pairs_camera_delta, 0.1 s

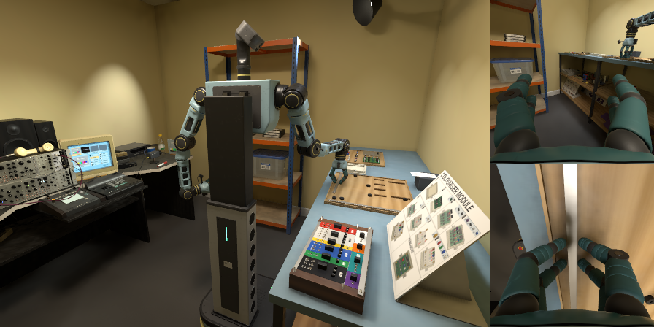R 555 102 1483, 2 96 28, 89 11 -45, 16, tips 19 -16 131, 19 16 131, -19 16 131, -19 -16 131. L -161 120 1559, 85 -25 46, 51 20 -84, 112, tips 19 66 131, 19 -66 131, -19 -66 131, -19 66 131. Base. Camera 1401, -2 -96 -28

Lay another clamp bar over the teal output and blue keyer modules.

R: position x=+0 y=+2 z=+0 rotation rx=+0.0 ry=-0.1 rz=+0.2 grip=-5 thumb thumb_x=+0 thumb_y=+5 thumb_z=+0 index index_x=+0 index_y=-5 index_z=+0 middle middle_x=+0 middle_y=-5 middle_z=+0 ring ring_x=+0 ring_y=+5 ring_z=+0 | L: position x=+0 y=+0 z=+0 rotation rx=+0.1 ry=+0.0 rz=+0.0 | base forward=+0 left=+0 turn_left=+0.0
